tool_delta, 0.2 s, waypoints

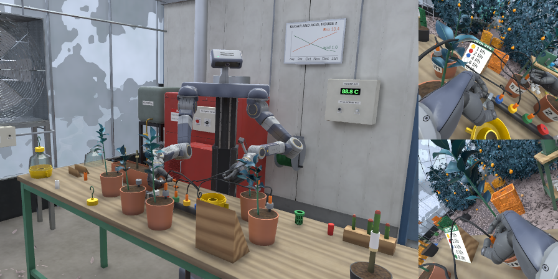R -166 441 1388, 73 32 -60, -63 0 -77, 4, tips 18 33 106, 18 60 108, 7 43 74, -10 40 66, -21 39 60. L 75 452 1512, -83 55 -9, -10 0 99, 13, tips 17 -27 107, 17 -67 108, 7 -44 74, -10 -40 66, -21 -39 59. Base. Camera 624, 0 18 98, 100 -3 0

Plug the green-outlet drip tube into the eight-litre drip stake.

R500500500500500500497t500501500i501495500m500500500r500500500l500500500 L500500500500500500499t500500500i500499500m500500500r500500500l500500500
